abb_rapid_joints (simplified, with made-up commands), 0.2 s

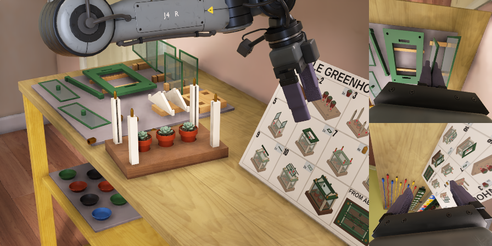R joints -13 20 -15 113 22 -81 34, 406 -303 261, 32 -22 -92, 56 83 0, 94. L joints -11 16 55 74 -58 -72 -73, 208 614 151, -2 5 -100, 96 26 -1, 7. Torso joints 726. Base. Camera -17 -1251 688, 18 89 -42, 98 -20 0
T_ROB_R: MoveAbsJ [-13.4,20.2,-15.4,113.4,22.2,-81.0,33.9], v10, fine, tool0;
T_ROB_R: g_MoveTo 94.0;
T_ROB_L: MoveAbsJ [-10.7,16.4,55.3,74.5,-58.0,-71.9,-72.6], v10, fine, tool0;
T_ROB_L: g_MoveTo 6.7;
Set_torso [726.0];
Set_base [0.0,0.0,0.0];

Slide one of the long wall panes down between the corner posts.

T_ROB_R: MoveAbsJ [-13.5,20.2,-15.4,113.4,22.2,-81.0,33.9], v10, fine, tool0;
T_ROB_L: MoveAbsJ [-18.9,13.4,46.5,88.4,-57.1,-73.5,-72.2], v300, fine, tool0;
T_ROB_L: g_MoveTo 0.2;
